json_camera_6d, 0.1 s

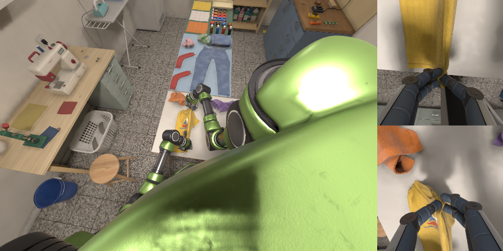R 23 -142 1010, 0 41 91, 99 14 -6, 0, tips 0 -4 145, 12 9 147, -12 10 146. L -24 158 876, 0 40 92, 99 14 -6, 0, tips 0 8 145, 12 -4 146, -12 -4 146. Base. Head -34 66. Camera 1788, 0 -41 -91
{"right": {"position": [0.023, -0.142, 1.010], "rotation": [0.155, -0.902, 0.404, 0.988, 0.142, -0.064], "gripper": 0.000, "thumb": [0.000, -0.004, 0.145], "index": [0.012, 0.009, 0.147], "middle": [-0.012, 0.010, 0.146]}, "left": {"position": [-0.024, 0.158, 0.876], "rotation": [0.157, -0.904, 0.397, 0.988, 0.144, -0.063], "gripper": 0.000, "thumb": [0.000, 0.008, 0.145], "index": [0.012, -0.004, 0.146], "middle": [-0.012, -0.004, 0.146]}, "base": [0.000, 0.000, 0.000], "head": [-0.602, 1.152]}

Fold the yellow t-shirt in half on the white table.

{"right": {"position": [0.002, -0.154, 0.993], "rotation": [0.156, -0.901, 0.404, 0.988, 0.143, -0.063], "gripper": 0.000, "thumb": [0.000, 0.023, 0.128], "index": [0.012, -0.013, 0.135], "middle": [-0.012, -0.010, 0.136]}, "left": {"position": [-0.046, 0.147, 0.860], "rotation": [0.157, -0.903, 0.399, 0.988, 0.145, -0.061], "gripper": 0.000, "thumb": [0.000, -0.018, 0.129], "index": [0.012, 0.016, 0.135], "middle": [-0.012, 0.016, 0.135]}, "base": [0.000, 0.000, 0.000], "head": [-0.601, 1.151]}
